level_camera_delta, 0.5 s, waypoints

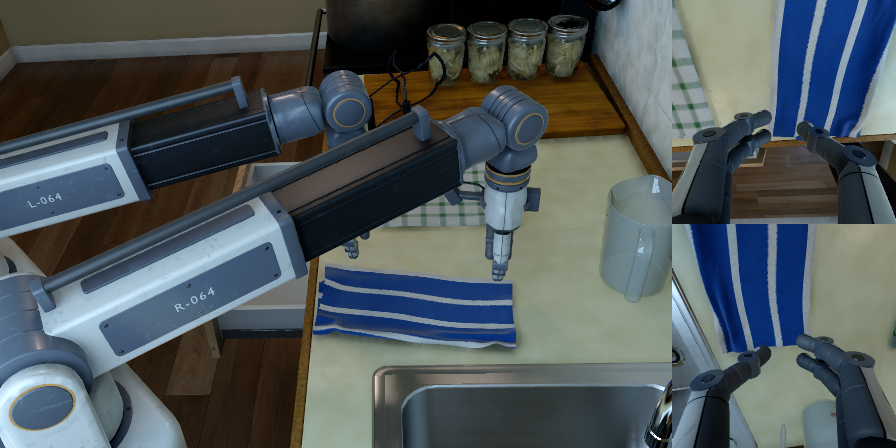R 193 698 789, 0 100 3, 19 -3 98, 26, tips 0 -23 145, 12 21 147, -12 21 147. L -16 697 854, 1 100 2, -18 2 -98, 26, tips 0 22 146, 12 -21 146, -12 -21 147. Camera 1693, -4 61 79, 100 7 0

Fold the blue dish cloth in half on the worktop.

R501499506497500501501t500500500i500501500m500501500 L502500506497500500501t500500500i500499500m500499499
